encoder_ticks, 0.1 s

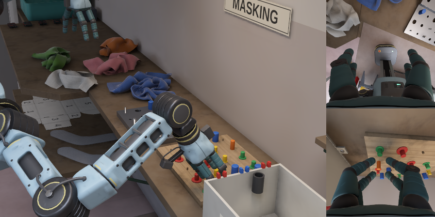R joints 143 110 -111 104 -105 92 98, 404 -584 66, 48 -13 -87, 25 97 0, 21, tips 19 -18 131, 19 19 131, -19 18 131, -19 -18 131. L joints 147 5 -134 51 -27 106 -59, 486 103 271, 0 0 -100, 0 -100 0, 112, tips 19 66 131, 19 -66 131, -19 -66 131, -19 66 131. Torso joints 474. Base. Camera -342 -1242 667, 61 68 -40, 75 -67 0
3671,3295,781,3231,859,3093,3165,21,19,-18,131,19,19,131,-19,18,131,-19,-18,131,3726,2107,520,2628,1739,3257,1379,112,19,66,131,19,-66,131,-19,-66,131,-19,66,131,474,0,0,2048

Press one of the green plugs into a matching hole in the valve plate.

3667,3298,782,3233,853,3091,3167,21,19,-18,131,19,20,132,-19,19,131,-19,-18,130,3726,2107,520,2628,1739,3257,1379,112,19,66,131,19,-66,131,-19,-66,131,-19,66,131,474,0,0,2048
